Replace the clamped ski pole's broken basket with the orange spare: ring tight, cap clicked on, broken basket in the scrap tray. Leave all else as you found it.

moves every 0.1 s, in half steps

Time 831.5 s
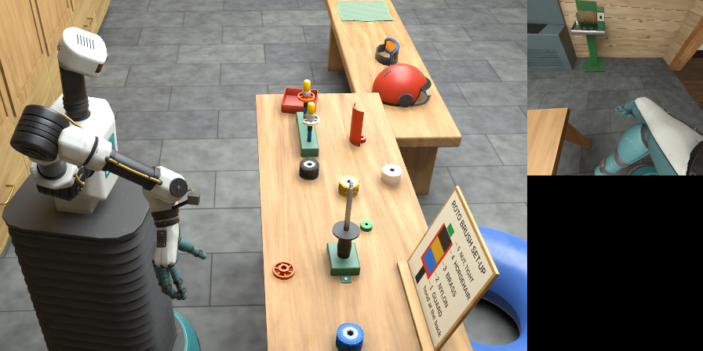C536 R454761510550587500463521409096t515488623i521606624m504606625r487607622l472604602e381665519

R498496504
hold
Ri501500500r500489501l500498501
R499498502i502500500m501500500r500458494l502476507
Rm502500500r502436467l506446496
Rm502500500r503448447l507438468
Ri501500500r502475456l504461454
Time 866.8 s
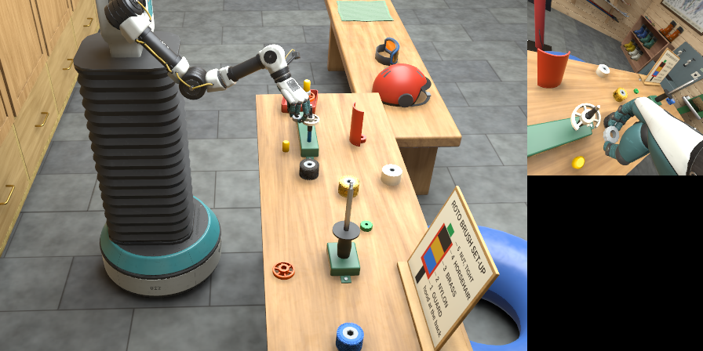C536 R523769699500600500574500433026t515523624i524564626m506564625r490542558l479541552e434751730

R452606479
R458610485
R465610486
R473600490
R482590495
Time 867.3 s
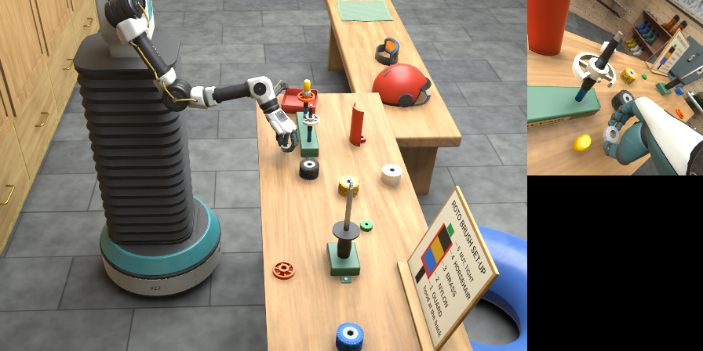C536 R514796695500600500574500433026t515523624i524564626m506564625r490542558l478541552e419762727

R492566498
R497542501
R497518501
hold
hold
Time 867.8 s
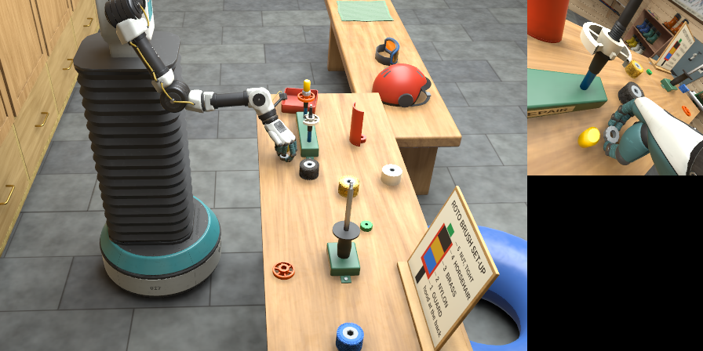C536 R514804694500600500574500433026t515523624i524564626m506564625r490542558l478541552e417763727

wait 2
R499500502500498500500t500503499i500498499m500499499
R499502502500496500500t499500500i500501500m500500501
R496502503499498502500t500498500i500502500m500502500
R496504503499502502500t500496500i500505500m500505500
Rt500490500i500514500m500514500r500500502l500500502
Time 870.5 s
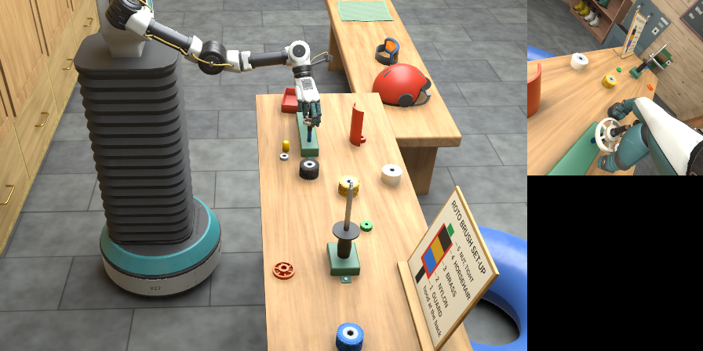C536 R536772708500600500527500404078t515500624i524593625m506593625r490540566l478539559e449734744

R497504501
hold
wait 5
R497496501
hold
hold
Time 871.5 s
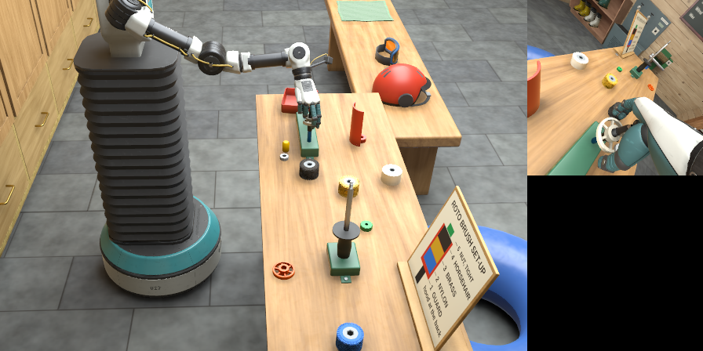C536 R536774708500600500528500404078t515500624i524593625m506593625r490540566l478539559e449734744

hold
Rt500511500i500488500m500488500
Rt500503500i499498500m500498500
Rt500506500i499497500m500497500r500500497l501500498
Rt500503500i500496500m500495500r501500500l501500500
Ri500496500m500495500r500500501
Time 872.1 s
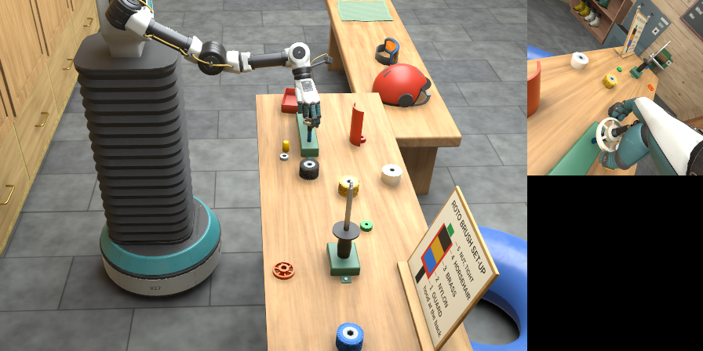C536 R536773708500600500528500404065t515507625i523587626m506587625r490540565l479539558e449734744

Rt500503500i500496500m500495500
Rt500499500i500497500m500499500
Rt500503500i500498500m500498500r500500499
Rt500506500i500498500m500497500r500500497l500500497
hold
R496484503t500507500i500497500m500496500r500500497
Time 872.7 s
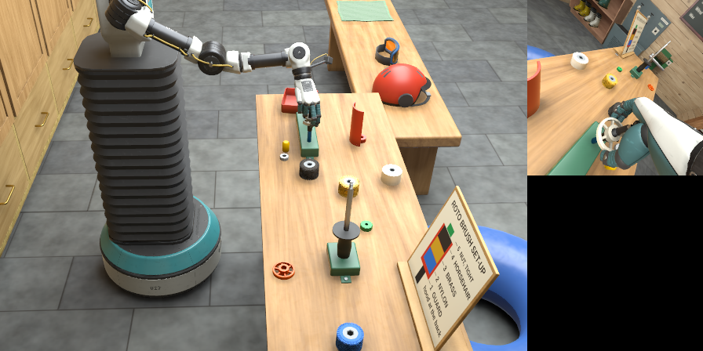C536 R536773708500600500528500404059t515509625i524583626m506583625r490540564l479539557e449734744

R496466503r500500497l500500498
R497446501m500496499l500501498
R497434501r500500497l500501498
R497428501r500501498l500501498
R498426504
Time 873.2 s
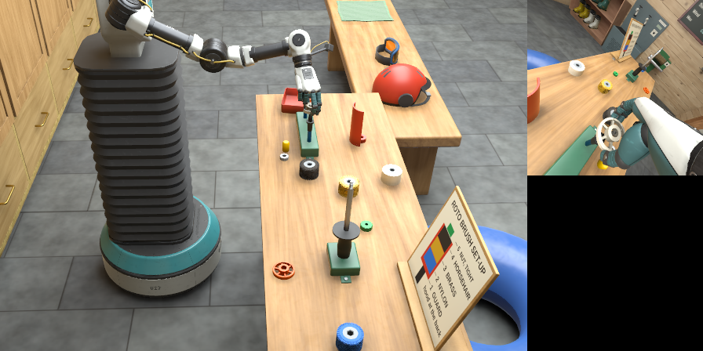C536 R536760708500600500528500404058t515509625i524582626m506583625r490540560l478541554e450731744

R496434503501500494500
R496448503504498484500r500501499
R494462503506496472500
R495466509508496464500
R496468516509494462500
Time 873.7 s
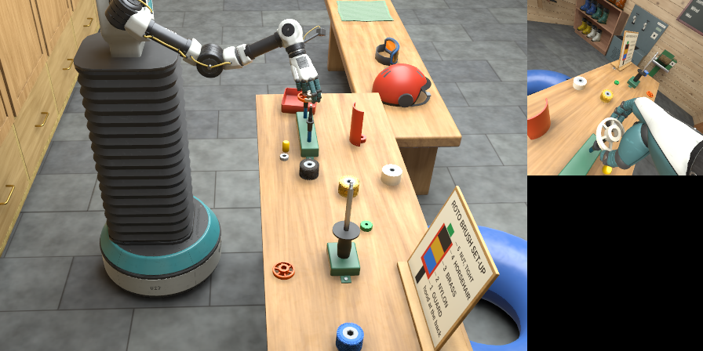C536 R536749709520598505530499405058t515509625i524582626m506583625r490542559l478541553e448736743

R501472523510494460500
R506478528510494460500
R508484532510494460500
R508490532510494460500
R508494532510494460500
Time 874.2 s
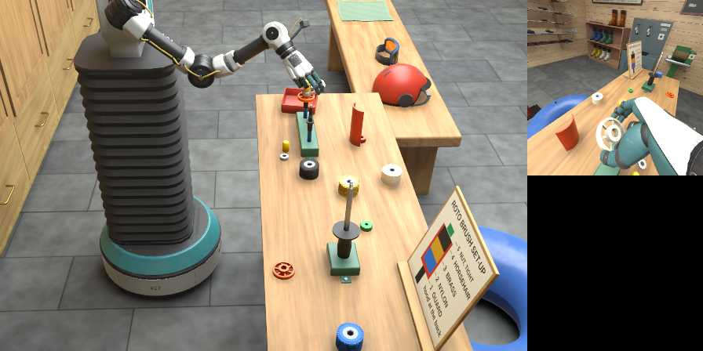C536 R539745716551585515534496406058t515509625i524582626m506583625r490542559l478541553e440747744

R507496529507496465500
R506496523506496472500
R503496515505498482500
hold
hold
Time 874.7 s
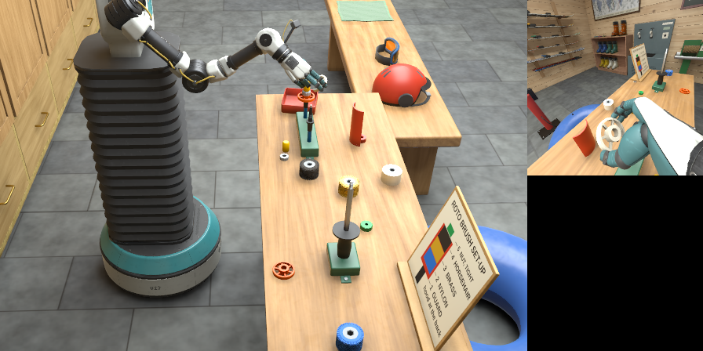C536 R541745719564574519535494406058t515509625i524582626m506583625r490542559l478541553e434753745

hold
B500500501
B498499508
B496497520
B493494534
B490491547
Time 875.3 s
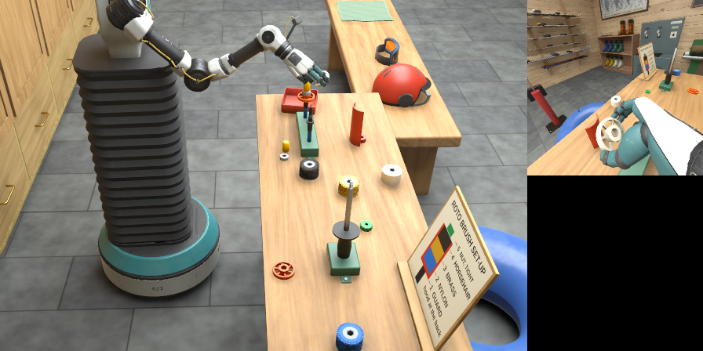C536 R544745730562575524542494409058t515509625i524582626m506583625r490542559l478541553e434753747

B488489559
B487488567
B486488572
B485488573
B485487572
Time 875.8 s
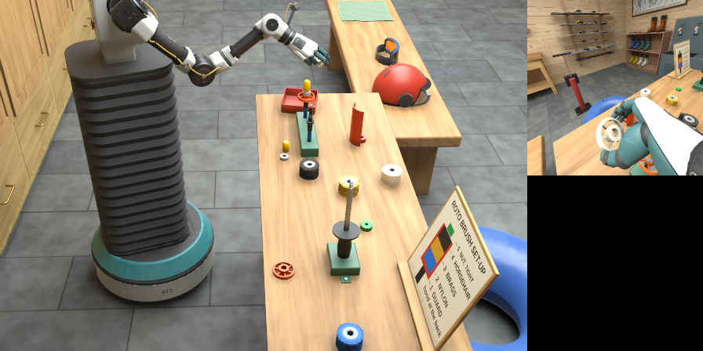C536 R546745769554575539564494423058t515509625i524582626m506583625r490542559l478541553e436753757

B486488569
B488489561
B490491550
B492493538
B495496524
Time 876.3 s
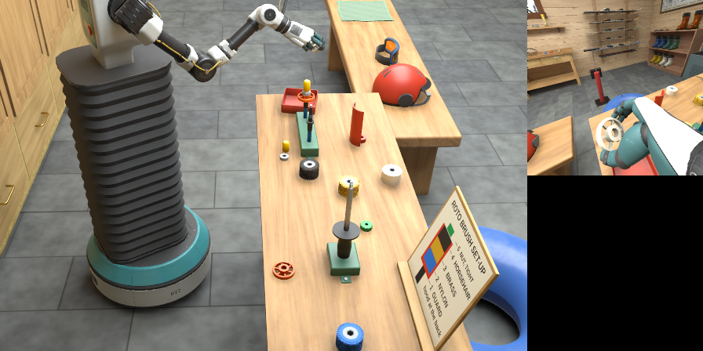C536 R542745796545575549577494437058t515509625i524582626m506583625r490542559l478541553e436753765

B498498510
hold
hold
hold
hold
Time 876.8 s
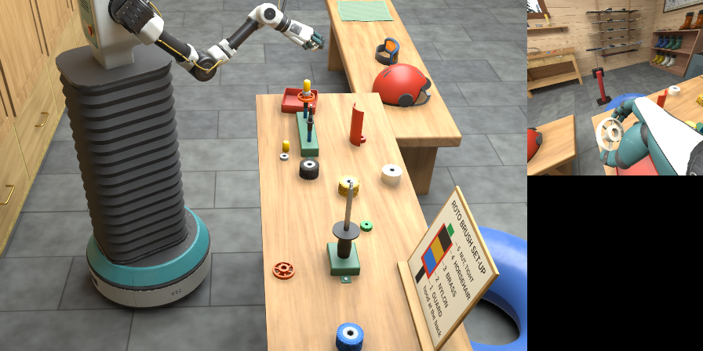C536 R541745798545575549578494437058t515509625i524582626m506583625r490542559l478541553e436753766

hold
hold
hold
hold
R486500492495500504500
R474506481491502509500
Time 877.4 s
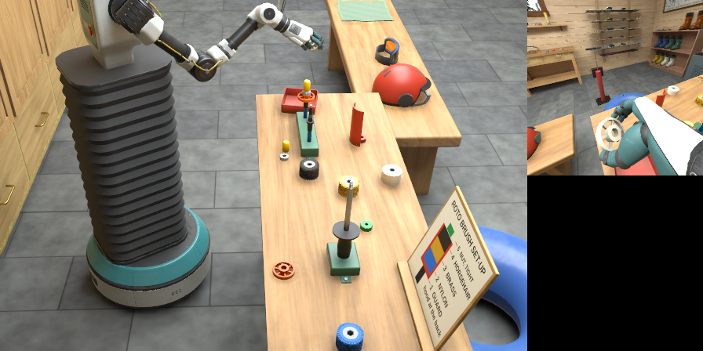C536 R540745797544576548578495437058t515509625i524582626m506583625r490542559l478541553e436753765

R461524470483502516500
R456540468478502520500
R460560469475504525500t501506500i499497500r500501499
R468572476474504527500
R478582486474504527500
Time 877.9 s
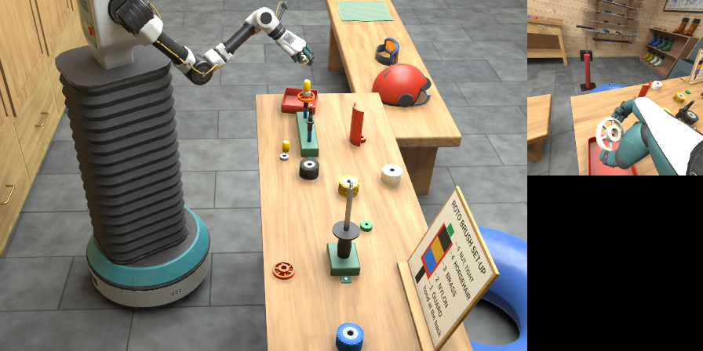C536 R531760789529591531577497436058t516509625i523582626m506583625r490542558l478541553e432756764

R484586492472504526500
R491588495472504526500
R494588499472504526500
R497584501475504525500
R498578504476502524500
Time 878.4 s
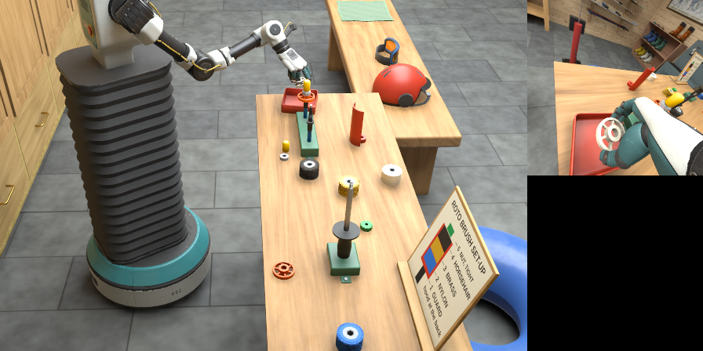C536 R529782787508599508575500434058t516509625i523582626m506583625r490542558l478541553e434753767

R501560503482502517500
R498540504487502511500
R499518502493502505500
R497508501496500503500
hold
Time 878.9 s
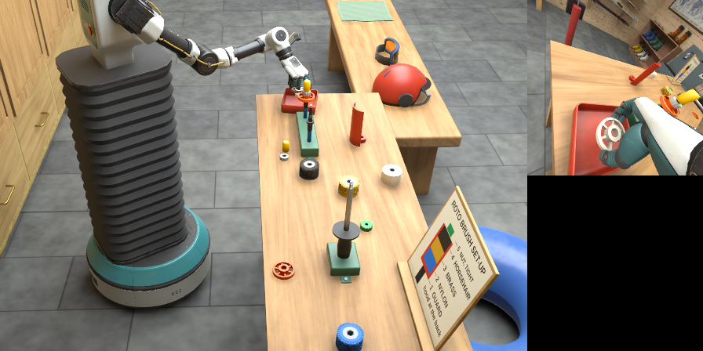C536 R529791787500600500574500433058t516509625i523582626m506583625r490542558l478541553e437749770

hold
hold
R499510502t499507500m500497500
R501526503
R501538503
R499540502
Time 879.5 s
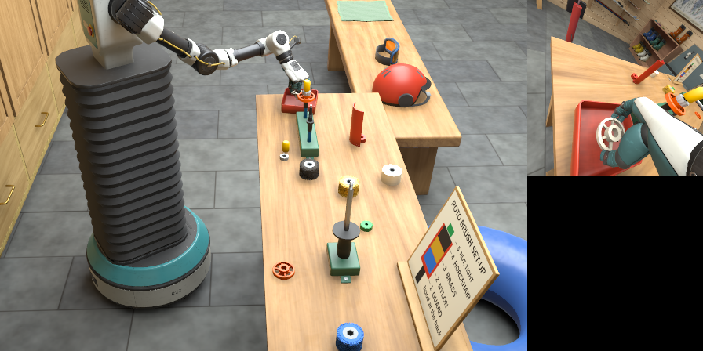C536 R530795788500600500574500433058t515509625i523582626m506583625r490542558l478541553e437749770

R497538501
R497534501
R497520501
hold
hold
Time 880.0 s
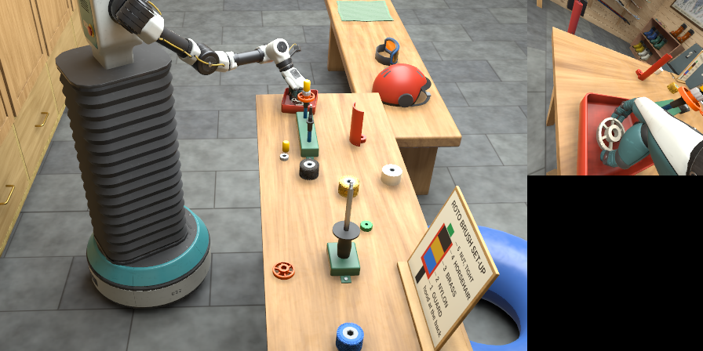C536 R530803788500600500574500433058t515509625i523582626m506583625r490542558l478541553e438748770

hold
R497496501500498500500t500503500i500499500m500498500
R497496501500496500500t501500500i500499500m500499500
R497496501500498500500t500498500i500502500m500502500
R496496500500502500500t500496500i500505500m500505500
Rt500494500i500508500m500508500r500500502l500500501
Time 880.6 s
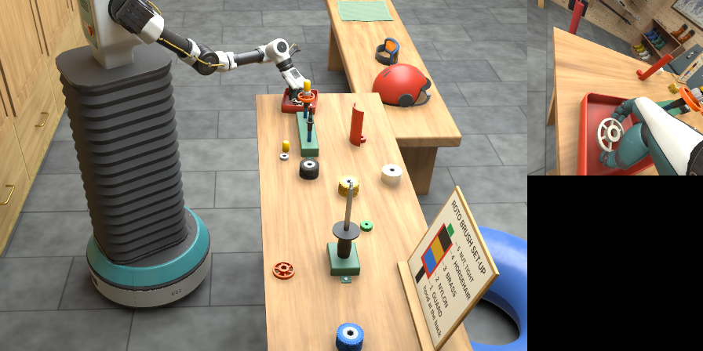C536 R530803788500600500575500434065t515506625i523586626m506586626r490542558l478541553e438749770

R497494501500502500500t500496500m500506500r500500503l500499504
R497478501r500498506
R497458501l501499504
R497442501
R496434498502502496500r500500502
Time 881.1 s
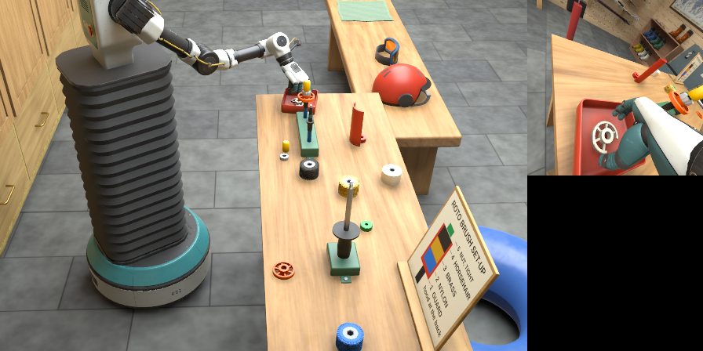C536 R530795788500600500574500433073t515503625i523591626m506591625r490540564l479539558e437749770

R490424490506504492500r500500502l500500501
R479420480510508485500
R465428459512510482500
R451438440514510478500
R438452424517510477500
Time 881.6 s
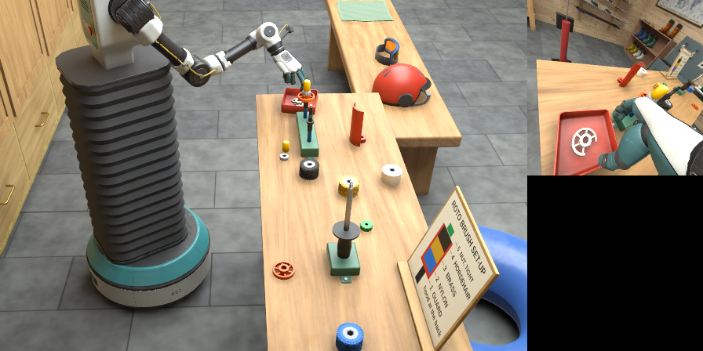C536 R523779779515598510569497428073t515503625i523591626m506591625r490540566l479539559e430757764

R432462416517512477500
R428474410517514477500
R425480410518514475500
R426484409516512474500
R426486409516512474500
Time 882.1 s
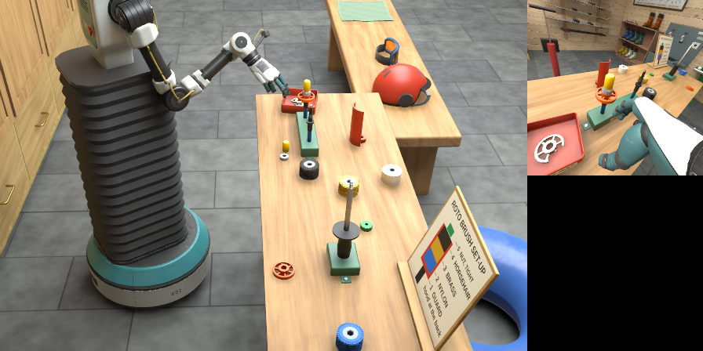C536 R507773757536591521560494420073t515503625i523591626m506591625r490540566l479539559e412771742

R429490412517512477500
R432494416516512479500
R444494431512510482500
R459496453509506487500
R478498477506504494500
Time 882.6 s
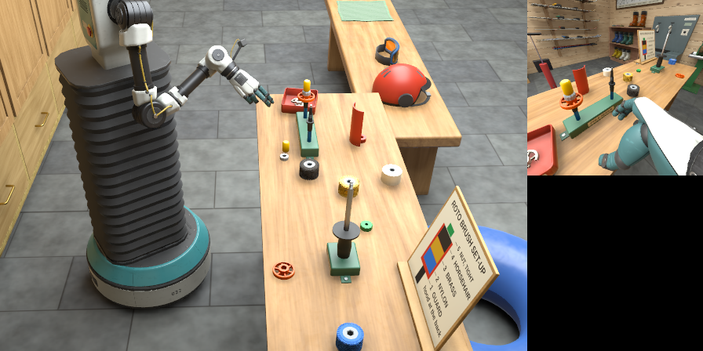C536 R494772740552581528553495415073t515503625i523591626m506591625r490540566l479539559e395771712

R492498494
hold
hold
hold
hold
R503498504
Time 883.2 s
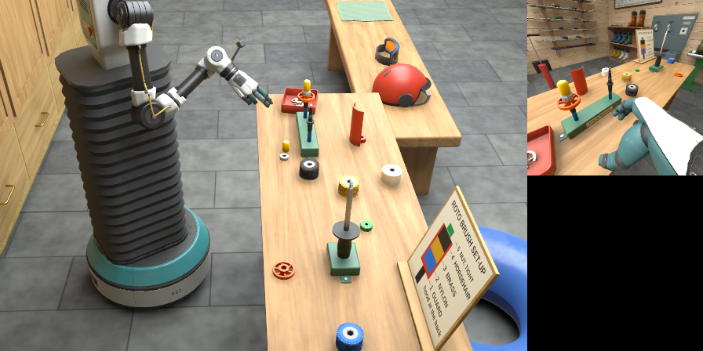C536 R493772739552581528552495415073t515503625i523591626m506591625r490540566l479539559e394770709

R503500506
hold
hold
hold
hold
B501498496
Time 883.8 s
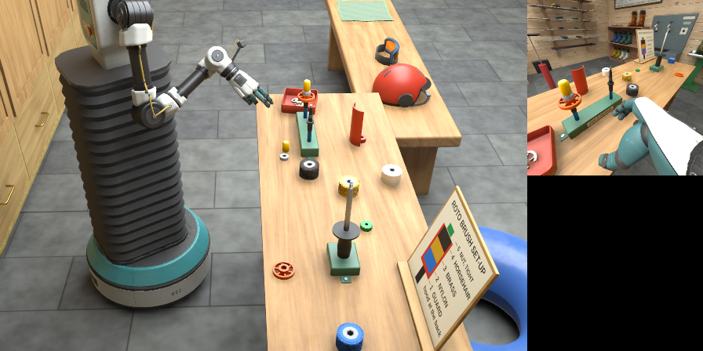C536 R494772740552581528552495415073t515503625i523591626m506591625r490540566l479539559e394771710

B502493487
B504485476
B507478464
B508472453
B509467445
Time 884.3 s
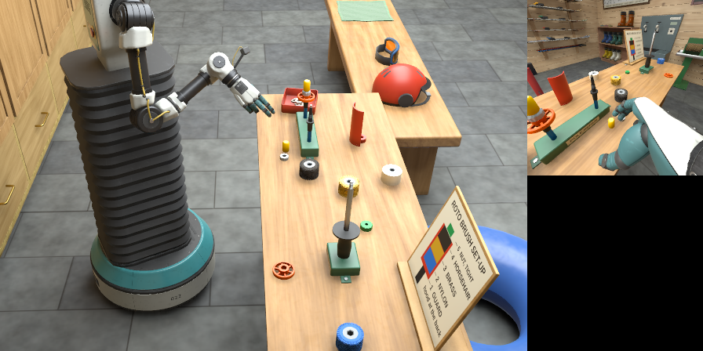C536 R496772720554581522543495410073t515503625i523591626m506591625r490540566l479539559e395770700

R500498500 B510462437
B511459431
B511456426
B512454423
B512452421
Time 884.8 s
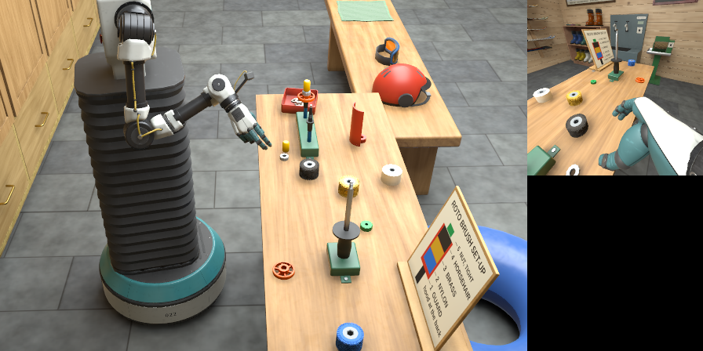C536 R495772669558581507518495402073t515503625i523591626m506591625r490540566l479539559e391770677

B512453422
R498496504498500499500 B511455424
R498496504 B511458429
B510462436
B509467444
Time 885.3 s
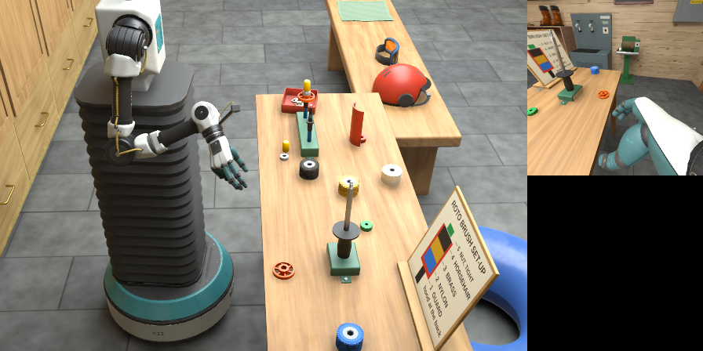C536 R479773619558581491491495401073t515503625i523591626m506591625r490540566l479539559e381771656

B507472453
B506478463
B505485474
B503491485
hold
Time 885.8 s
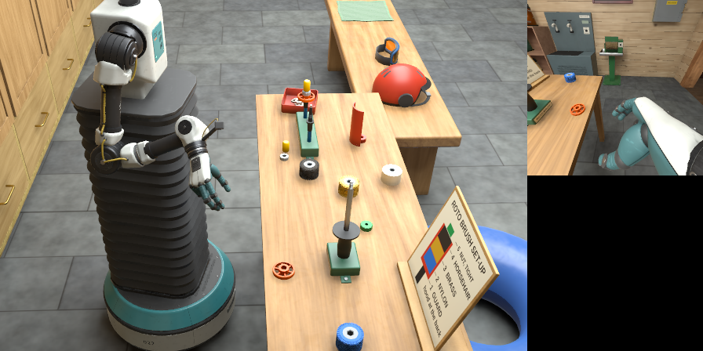C536 R466773598556581483478495402073t515503625i523591626m506591625r490540566l479539559e375771647

hold
hold
hold
hold
R516498486500496504500
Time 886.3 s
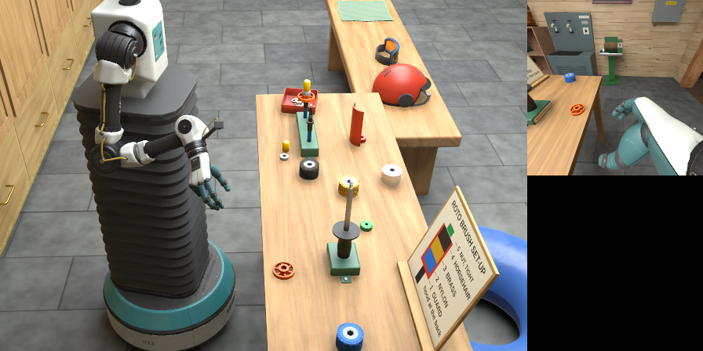C536 R466772598556581483478495403073t515503625i523591626m506591625r490540566l479539559e374771647

R533498472499490511500
R557498453500484518500
R572502441501478523500
R582502431499476527500
R586504428498474529500
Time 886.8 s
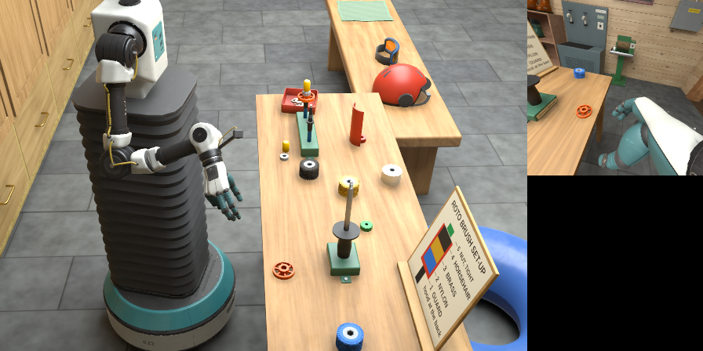C536 R479774587545589491493493400073t515503625i523591626m506591625r490540566l479539559e388767633

R587508426498474529500
R583512429499474527500
R583516429499474527500
R581522432499476527500
R576534438499476527500
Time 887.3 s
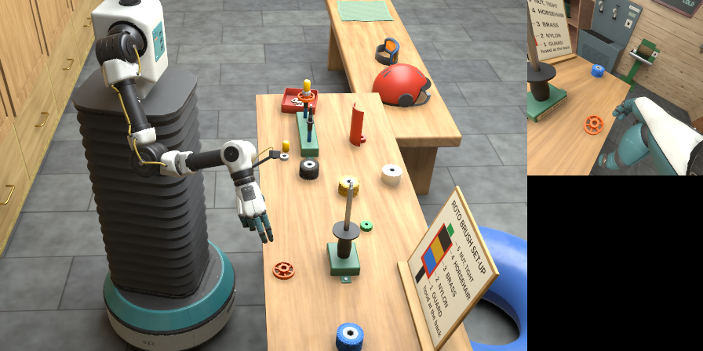C536 R499778568524597498517494402073t515503625i523591626m506591625r490540566l479539559e414759627

R570544445498476526500
R556558455498476524500
R542570468498478521500
R524566485498482517500
R510550498497486514500
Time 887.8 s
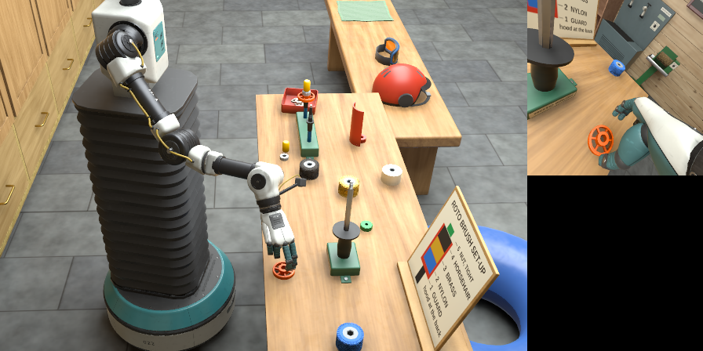C536 R511793558504600501535499406073t515503625i523591626m506591625r490540566l479539559e434747628

R503530504498492508500
R500514504498496504500
hold
hold
R498496504500500500500
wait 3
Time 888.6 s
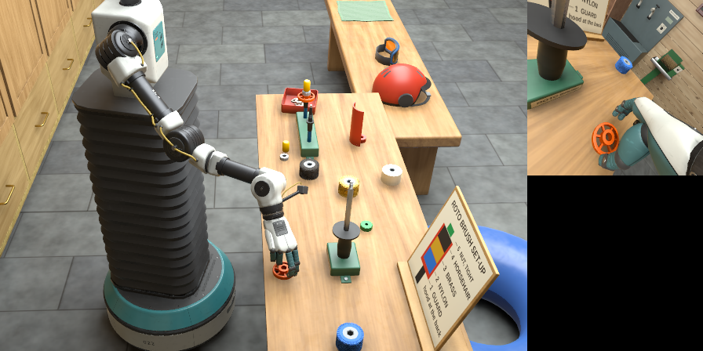C536 R512798558500600500539500408073t515503625i523591626m506591625r490540566l479539559e437745629

hold
R496494503
R494492503
hold
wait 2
R493510501t500499500i500501500m500499500
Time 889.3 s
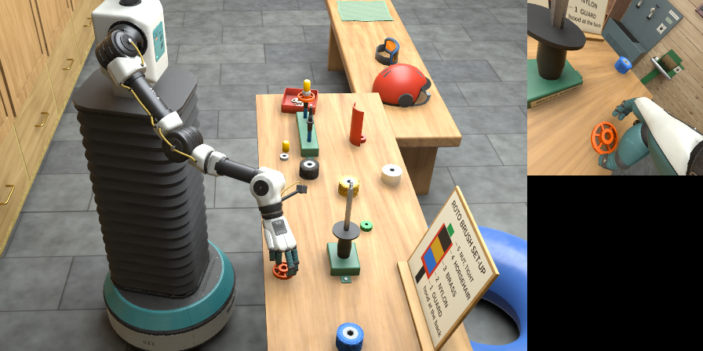C536 R511797558500600500539500408073t515503625i523591626m506591625r490540566l479539559e436746628

R489524499t500504500i500499500m500497500r500500498l500500499
R491534500t500498500i500502500m500500499r499500500l500500501
R495530502t500503500i500499500m500498500r500500499l501500500
R498518504t500499500m500501500r500500501
hold
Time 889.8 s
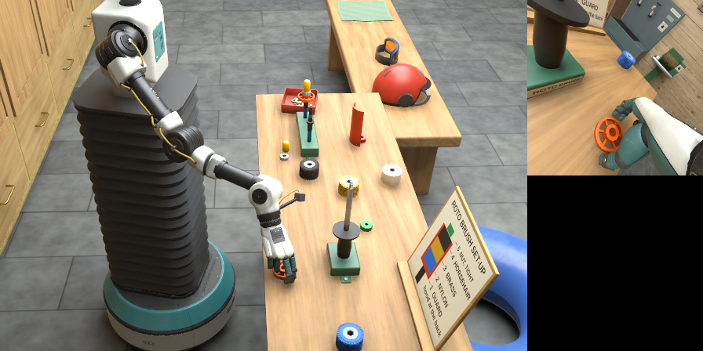C536 R510804557500600500539500408070t515504625i523591626m506589625r490540565l479539559e436746629

hold
hold
Rt500499500i500501500
Rt500504500i500499500m500497500r500500499l500500499
R498498504500496500500t500505500i500498500r500500497l500500497
hold
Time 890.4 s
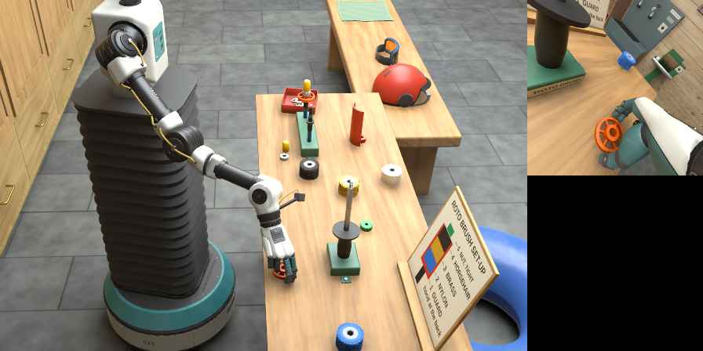C536 R510804557500600500540500408068t515506625i523589626m506587625r490540564l479540557e436746629

R496498503500500500500t500504500i500498500m500497500r500500497
R496498503500504500500t500504500i500498500m500497500r500500497l500500498
Rt500504500i500498500m500497500l500500498
Rt500504500i500497500m500497500r500501497l500501498
Rt500504500i500497500
Rt500505500i500497500m500498500l500501499
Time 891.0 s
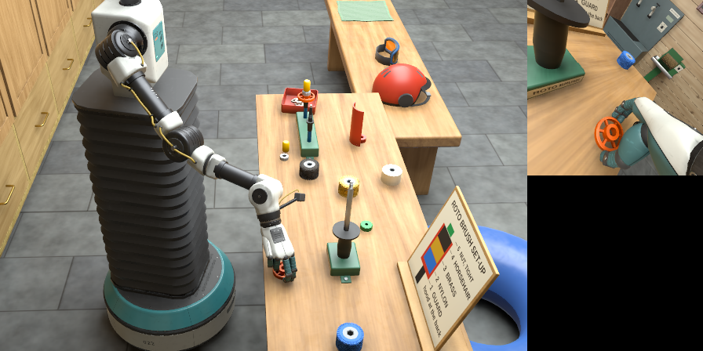C536 R510804557500600500539500408061t515509625i523586626m506583625r490541559l479541554e436746629

Ri500497500m500498500
Rt500505500m500497500
R498496504
R496480503499500497500i500498500m500496500
R496458503499500493500t500505500i500498500
R495428502496502482500
R494406503493504471500
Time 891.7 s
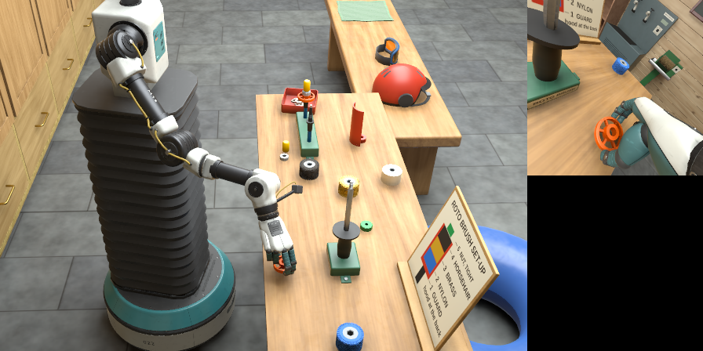C536 R510795557508600498538495408059t515510625i523584626m506582625r490541559l478541554e432749628

R493396505489504465500
R493392505490504463500
R493392505490502463500
R495394504490502463500
R495394504491504461500
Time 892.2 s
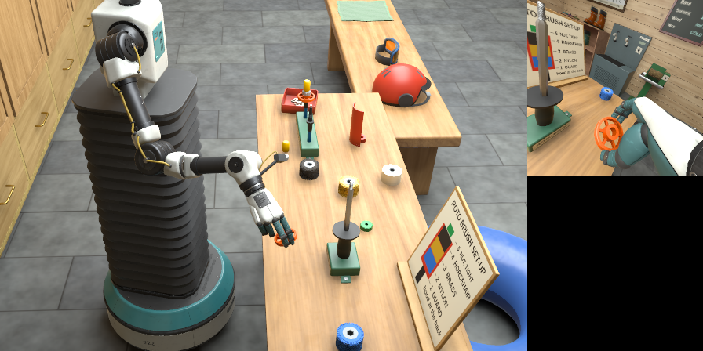C536 R510770558538592489531476408059t515510625i523584626m506582625r490541559l478541554e416755623

R495394504491504461500
R495398504490504463500
R497404505491504466500
R499422506493502471500
R501444507495502479500
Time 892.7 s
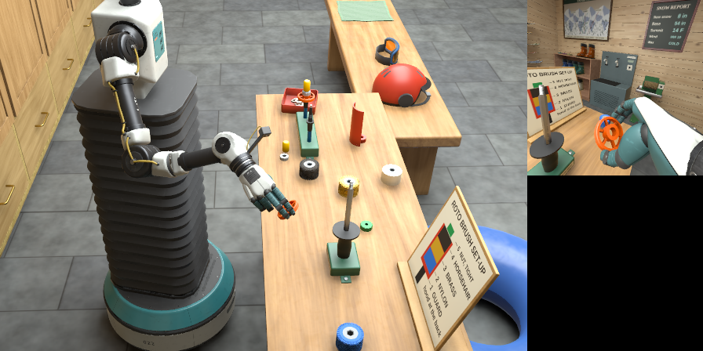C536 R510747558562577482519463409059t515510625i523584626m506582625r490541559l478541554e408754617

R502470505497500489500
hold
R501494503
hold
hold
B500502501
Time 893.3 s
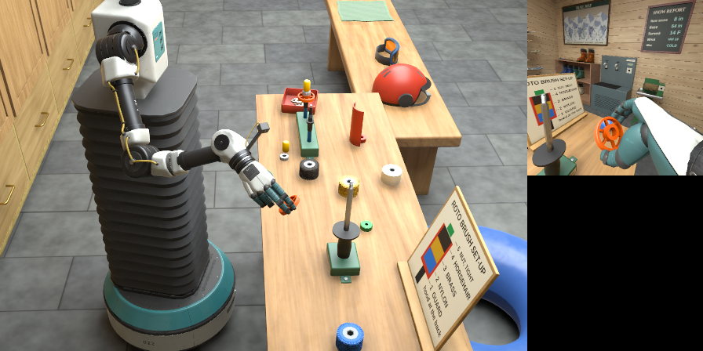C536 R511745558564575481518462409059t515510625i523584626m506582625r490541559l478541554e407753617

B499507503
B498516505
B497524508
B496532510
B494539513
